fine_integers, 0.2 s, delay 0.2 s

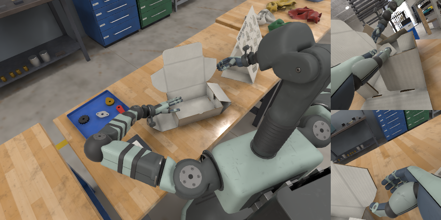R 592 -212 145, 3 92 -39, 94 -16 -30, 40, tips 13 13 104, 18 66 105, 3 65 105, -11 67 102. L 474 111 38, -17 -54 -83, -41 80 -44, 41, tips 57 -74 72, 28 -123 78, 5 -132 82, -19 -121 82. Base. Camera -117 311 814, 62 -17 -76, -34 -94 -7
59194,-21229,14539,-17014,-11712,-8062,4033,1261,1271,10424,1752,6587,10525,323,6540,10534,-1066,6655,10187,47403,11132,3829,5120,-27112,7491,4109,5742,-7363,7249,2849,-12265,7845,497,-13198,8203,-1856,-12147,8225,0,0,0

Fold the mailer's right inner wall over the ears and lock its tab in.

59576,-18303,13377,-16987,-11794,-8166,2877,1261,1771,10424,1750,5907,10528,325,5849,10535,-1065,5971,10192,47346,11131,3476,5147,-27056,7417,4259,5704,-7262,7389,2852,-12255,7868,506,-13222,8196,-1956,-12547,7725,-3,0,0
